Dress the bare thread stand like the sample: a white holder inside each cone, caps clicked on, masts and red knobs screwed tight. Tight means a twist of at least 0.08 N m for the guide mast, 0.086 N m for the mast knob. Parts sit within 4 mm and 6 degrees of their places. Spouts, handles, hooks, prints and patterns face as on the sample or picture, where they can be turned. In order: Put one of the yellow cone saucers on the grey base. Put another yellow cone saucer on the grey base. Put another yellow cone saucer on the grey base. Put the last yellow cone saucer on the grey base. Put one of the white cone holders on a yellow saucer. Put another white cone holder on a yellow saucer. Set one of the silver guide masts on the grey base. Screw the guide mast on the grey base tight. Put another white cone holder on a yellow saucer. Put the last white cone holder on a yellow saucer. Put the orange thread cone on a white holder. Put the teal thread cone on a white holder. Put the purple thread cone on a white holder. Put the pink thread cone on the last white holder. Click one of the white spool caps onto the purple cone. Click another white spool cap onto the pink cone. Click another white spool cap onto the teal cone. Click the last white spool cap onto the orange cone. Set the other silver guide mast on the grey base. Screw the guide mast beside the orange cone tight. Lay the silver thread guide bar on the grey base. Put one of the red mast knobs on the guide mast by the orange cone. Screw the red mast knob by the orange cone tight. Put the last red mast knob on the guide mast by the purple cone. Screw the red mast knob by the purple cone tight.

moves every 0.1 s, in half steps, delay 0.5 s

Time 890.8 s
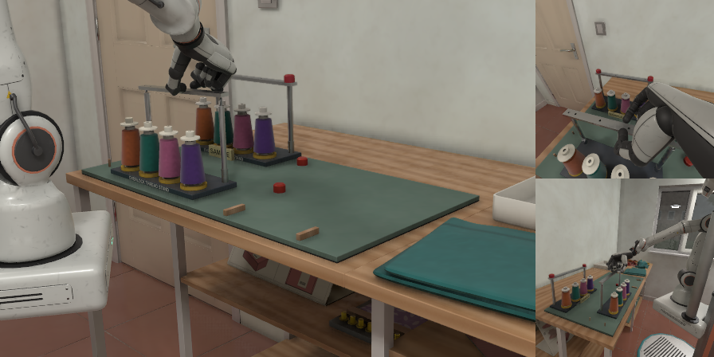C517 R453570647464583543572495570006t525546655i525582657m509564588r485562579l469559572e389481525

R500502498502500502500
R500502498
R500504498502500502500
R500506498502500502500
R500504496504500502500
R500502496
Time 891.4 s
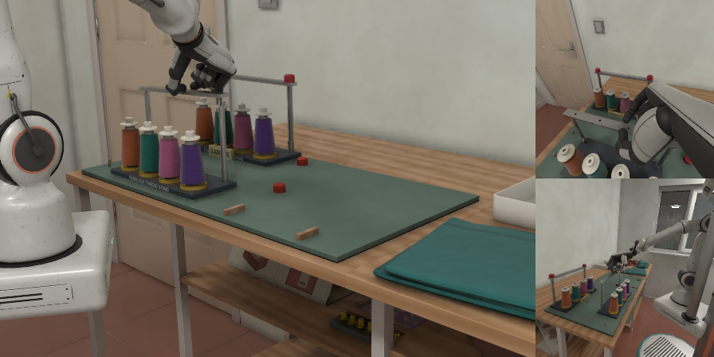C517 R453571647463583542572497569006t525546655i525582657m509564588r485562579l469559572e389481525

R500500498
hold
hold
hold
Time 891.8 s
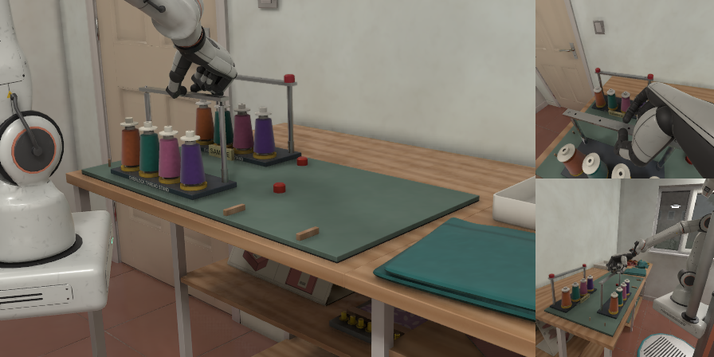C517 R453572647462582544572497569006t525546655i525582657m509564588r485562579l469559572e390481526

R500502498500500502500
R500506498
R500510498502500502500
R500508498
hold
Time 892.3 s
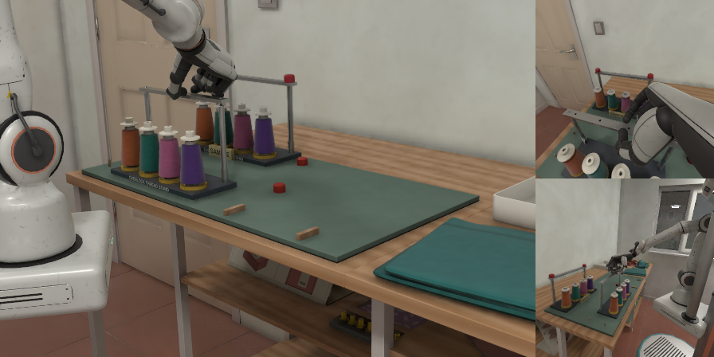C517 R453572647462581544572496569006t525546655i525582657m509564588r485562579l469559572e390481526

R500504496
hold
hold
R500506498t500513494i503488494
